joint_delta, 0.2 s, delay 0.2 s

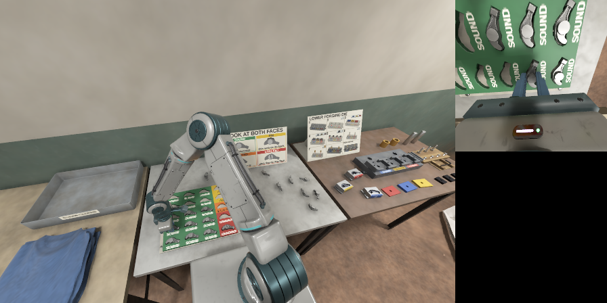R joints -13 53 41 119 -64 35 10, 359 312 28, -1 0 -100, -100 0 1, 19. Torso joints 571. Base. Camera 4 130 788, 71 -18 -68, -24 -97 0

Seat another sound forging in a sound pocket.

R499501499499499500501523 B500500500
